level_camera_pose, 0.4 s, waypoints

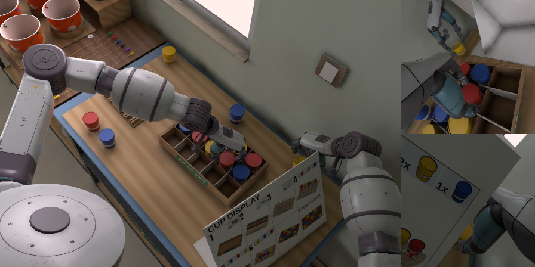R 389 1067 589, 0 100 0, -58 0 82, 48, tips 21 11 153, 22 105 155, 9 54 93. L 122 1082 602, 0 100 0, -100 0 0, 35, tips 22 -19 153, 22 -95 155, 9 -55 82. Camera 1169, 2 84 54, 100 -2 0
R597767397500600500442500582048t500500500i500500500m500500500 L531770401500600500400500500035t500500500i500500500m500500500

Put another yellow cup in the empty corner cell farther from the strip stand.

R597767397500600501443499582048 L524762415500600500401500483048t500509500i500490500m500501510
